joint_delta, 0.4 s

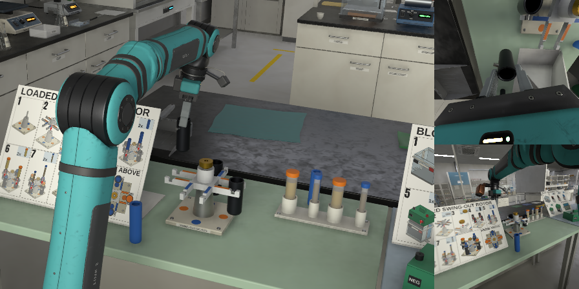R joints 20 12 80 8 89 -105, 748 -214 1006, 2 15 -99, -100 9 0, 37. Camera -808 -219 1570, 92 -5 -38, -3 -100 6

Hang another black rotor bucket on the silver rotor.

R519406601485520317490
